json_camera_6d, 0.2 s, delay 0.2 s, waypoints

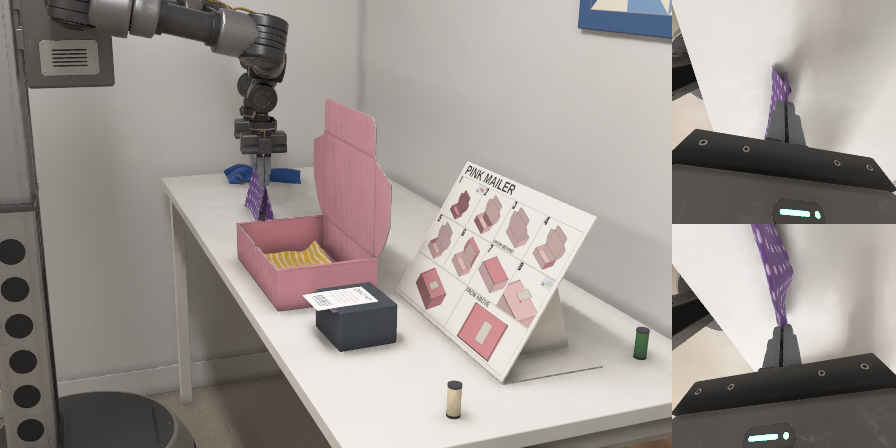R -179 -108 2096, 0 95 30, 98 -6 19, 2. L -217 -163 2283, -1 96 29, 98 -4 19, 2. Base. Camera 1412, 1 -96 -29
{"right": {"position": [-0.179, -0.108, 2.096], "rotation": [-0.196, -0.292, 0.936, 0.981, -0.056, 0.188], "gripper": 0.002}, "left": {"position": [-0.217, -0.163, 2.283], "rotation": [-0.196, -0.283, 0.939, 0.980, -0.045, 0.192], "gripper": 0.002}, "base": [0.000, 0.000, 0.000]}

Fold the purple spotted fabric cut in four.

{"right": {"position": [-0.178, -0.118, 2.081], "rotation": [-0.047, -0.297, 0.954, 0.999, -0.005, 0.048], "gripper": 0.003}, "left": {"position": [-0.187, -0.176, 2.274], "rotation": [-0.048, -0.287, 0.957, 0.999, -0.001, 0.049], "gripper": 0.003}, "base": [0.000, 0.000, 0.001]}
